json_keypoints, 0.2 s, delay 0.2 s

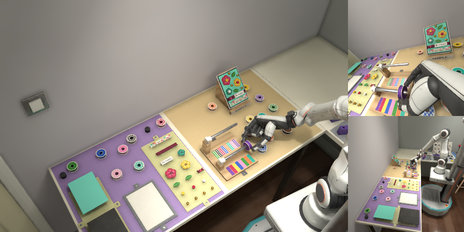R 450 97 867, -23 77 -60, 97 14 -19, 27, tips 21 33 177, 21 99 179, 9 64 90, -14 60 80, -31 60 72. Base. Camera -227 791 2147, 58 -27 -77, -43 -90 0
{"arm": {"points": [477.4, 5.2, 938.5, 426.9, 93.9, 871.1, 472.9, 100.6, 862.0], "thumb": [21.4, 32.8, 176.8], "index": [21.2, 98.8, 178.5], "middle": [9.1, 64.0, 89.9], "ring": [-14.1, 60.5, 79.7], "little": [-31.1, 59.6, 72.0]}, "base": [0.0, 0.0, 0.000]}

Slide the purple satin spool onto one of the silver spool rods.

{"arm": {"points": [476.7, 8.0, 937.9, 423.3, 96.5, 871.3, 475.4, 103.9, 861.0], "thumb": [21.4, 28.3, 176.8], "index": [21.2, 103.9, 178.6], "middle": [9.1, 63.0, 96.9], "ring": [-14.1, 58.5, 85.7], "little": [-31.2, 58.6, 74.0]}}
